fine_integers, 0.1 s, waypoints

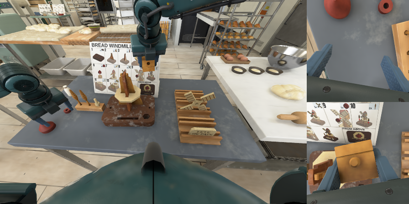R 526 23 253, 49 8 -87, 17 -99 1, 50. L 372 402 96, 13 22 -97, 86 -51 0, 86. Base. Head 0 46. Camera 110 0 449, 69 0 -72, 0 -100 0
52563,2290,25314,-29921,-2557,-7907,4995,37192,40245,9599,-26012,-14885,-3436,8600,0,0,0,-2,8029

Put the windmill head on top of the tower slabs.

50048,9726,27062,-30063,-1872,-8060,3994,37175,40244,9582,-25958,-14993,-3465,8600,-21,7,2,-13,8007
